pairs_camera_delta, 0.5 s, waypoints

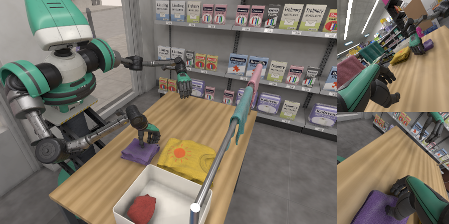R -105 149 957, -6 91 42, 53 -33 79, 37, tips 15 20 124, 21 73 125, 4 73 125, -13 71 122, -27 73 109. L 77 -91 1143, 6 99 15, -11 -14 98, 34, tips 14 -23 124, 21 -72 126, 4 -71 126, -13 -72 122, -28 -74 109. Base. Camera 666, -2 -84 -55

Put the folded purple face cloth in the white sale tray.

R: position x=-3 y=+4 z=-2 rotation rx=-1.7 ry=-0.5 rz=+0.8 grip=-20 thumb thumb_x=+1 thumb_y=+14 thumb_z=-2 index index_x=+0 index_y=-8 index_z=-1 middle middle_x=+0 middle_y=-5 middle_z=-1 ring ring_x=+0 ring_y=-4 ring_z=+0 little little_x=+0 little_y=-6 little_z=+0 | L: position x=+0 y=+0 z=+0 grip=+1 thumb thumb_x=+0 thumb_y=+0 thumb_z=+0 index index_x=+0 index_y=+0 index_z=+0 middle middle_x=+0 middle_y=+0 middle_z=+0 ring ring_x=+0 ring_y=+0 ring_z=+0 little little_x=+0 little_y=+1 little_z=+0 | base forward=+0 left=+0 turn_left=+0.0
